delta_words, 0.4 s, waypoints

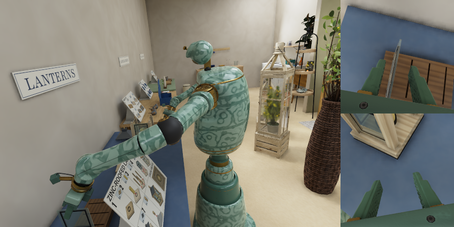R -107 581 1444, -50 76 -41, -64 -1 77, 52. L -415 510 519, -53 85 1, 1 -1 100, 40. Base. Camera 689, -3 33 95, 99 10 0

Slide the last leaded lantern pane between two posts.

R right 0 L left 1 down 1 close 40 B500500500
